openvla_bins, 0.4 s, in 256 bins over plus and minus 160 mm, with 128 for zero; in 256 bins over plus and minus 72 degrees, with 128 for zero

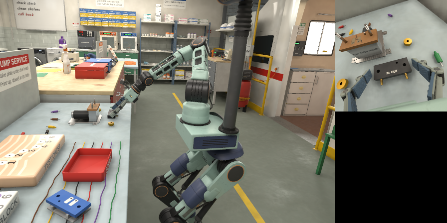R -323 2 1361, -73 68 11, -14 -31 94, 124. Base. Camera 455, 5 -95 -31

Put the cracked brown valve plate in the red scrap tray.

123 103 114 128 129 127 230 128 128 128
